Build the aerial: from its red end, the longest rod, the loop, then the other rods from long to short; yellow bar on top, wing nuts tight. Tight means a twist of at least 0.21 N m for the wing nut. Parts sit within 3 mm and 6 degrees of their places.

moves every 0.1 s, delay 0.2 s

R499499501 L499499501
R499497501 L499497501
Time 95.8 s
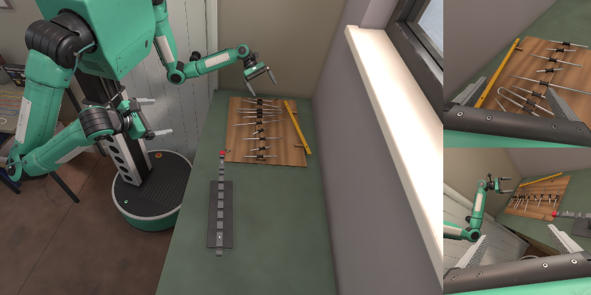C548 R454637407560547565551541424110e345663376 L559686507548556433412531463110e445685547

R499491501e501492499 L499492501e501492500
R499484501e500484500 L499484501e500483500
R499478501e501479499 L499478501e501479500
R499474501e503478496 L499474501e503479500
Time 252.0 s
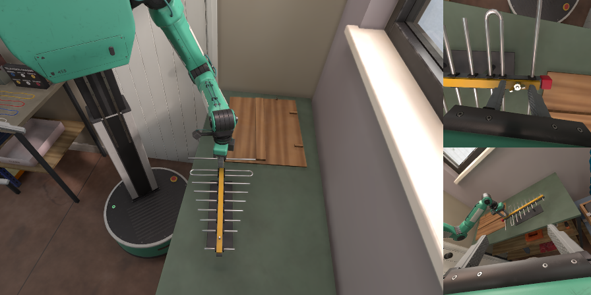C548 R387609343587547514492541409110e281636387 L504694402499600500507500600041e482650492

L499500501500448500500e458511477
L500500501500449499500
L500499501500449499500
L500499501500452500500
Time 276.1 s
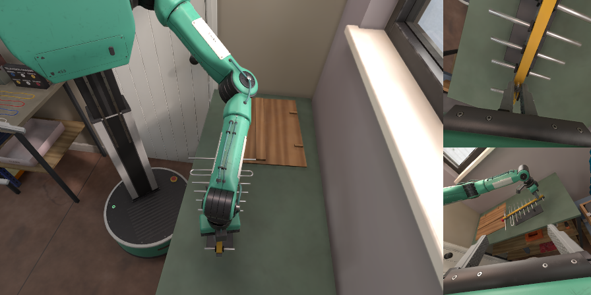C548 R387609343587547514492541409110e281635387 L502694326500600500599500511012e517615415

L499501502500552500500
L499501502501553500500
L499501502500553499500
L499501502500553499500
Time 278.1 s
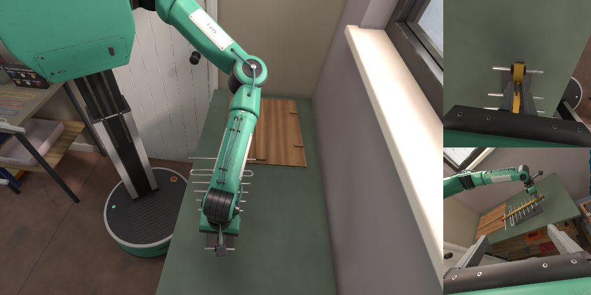C548 R387609343587547514492541409110e281635387 L502694326500600500401500512012e522601410

hold
L500498500500499500500
L500496499500494500500
L501493499500487500500
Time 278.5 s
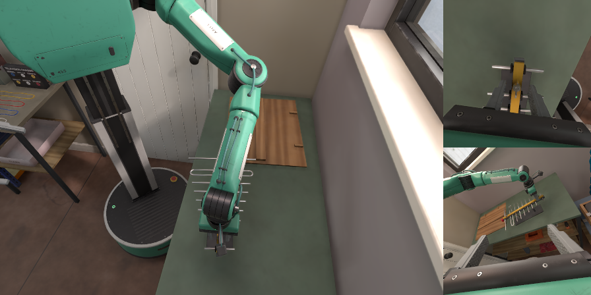C548 R387609343587547514492541409110e281635387 L502695327500600500401500512041e522602410

L501495500500471500500e500499499
L501498502500455500500e499502500
L500499502500449500500
L500499501500448500500
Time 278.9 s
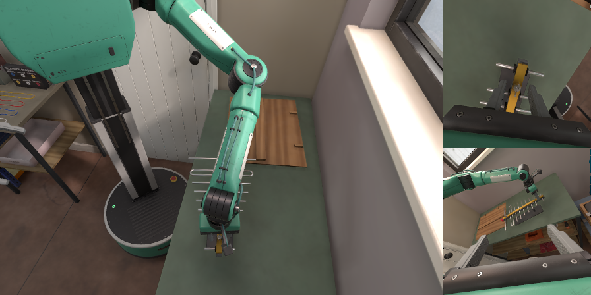C548 R387609343587547514492541409110e281636387 L502693326500600500401500488041e522601410

L499499501500447500500
L499499502500447500500
L500500501499448500500e497505501
L501500501499448500500
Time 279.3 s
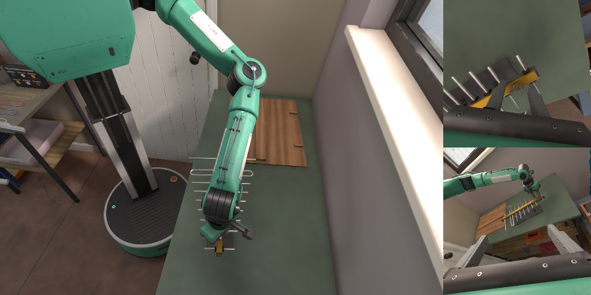C548 R387609343587547514492541409110e281635387 L502693326500600500439501421041e521604411

L500499502500448501500
L499499502500448501500
L500499501500448500500
L500500501500448500500e496506500
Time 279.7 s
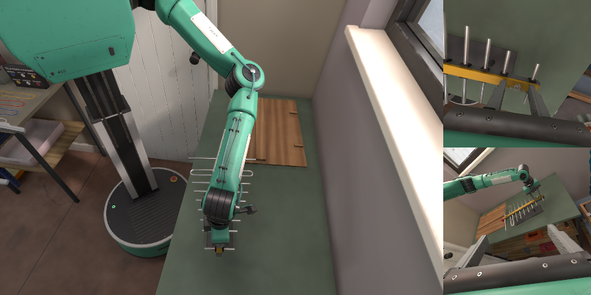C548 R387609343587547514492541409110e281635387 L502693326500600500504500400041e520607413

L500499501500448500500
L500499501500448500500
L499499501500447500500
L500499501500447500500
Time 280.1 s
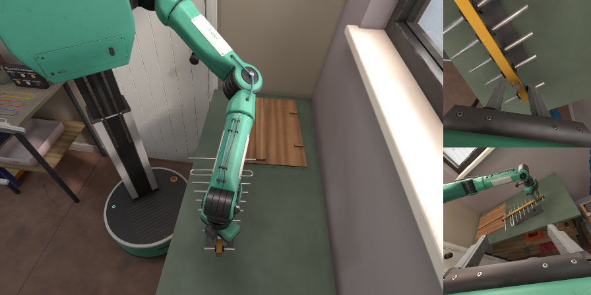C548 R387609343587547514492541409110e281635387 L502693326500600500581500441041e519611414

L500500502499448500500e495508502
L500499502499448500500
L500499501500448501500
L500499501500448501500
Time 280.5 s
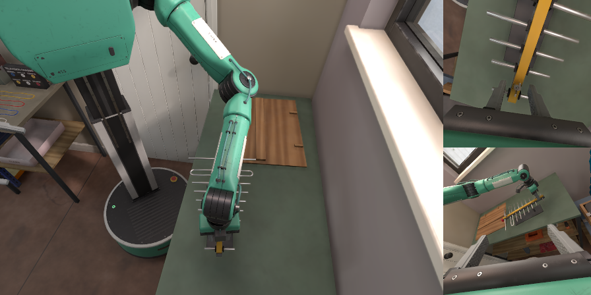C548 R387609343587547514492541409110e281635387 L502693326500600500599500517041e517615415

L500499501500447500500e493508501
L500500501500448500500
L500499501500448500500
L500499502499448500500
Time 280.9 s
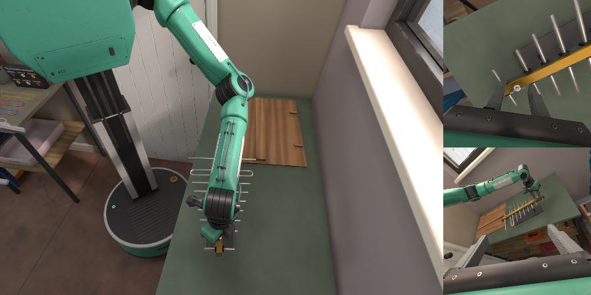C548 R387609343587547514492541409110e281635387 L502693326500600500557500583041e514619417

L500499501499448500500e492509502
L500500501500447500500
L500499501500448500500
L500500502500451500500
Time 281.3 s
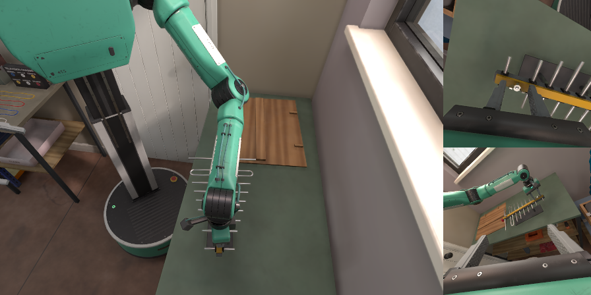C548 R387609343587547514492541409110e281635387 L502693326500600500480500598041e510624418

L500499501499470500500e495504500
hold
L501498501500499500500
L500499501500500500500
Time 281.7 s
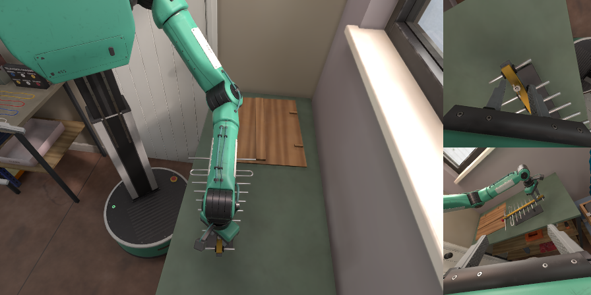C548 R387609343587547514492541409110e281635387 L501694326500600500424500565041e506628419

hold
hold
L500501502
L500502502500500500460
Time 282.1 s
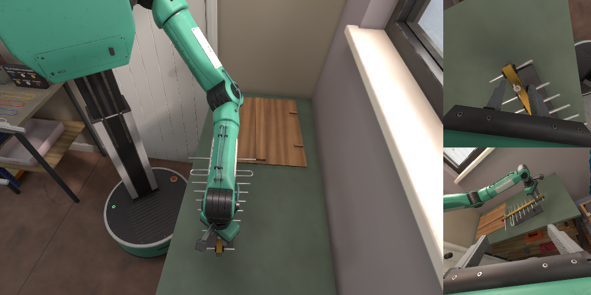C548 R387609343587547514492541409110e281635387 L502693326500600500424500564041e506627419

hold
hold
hold
hold
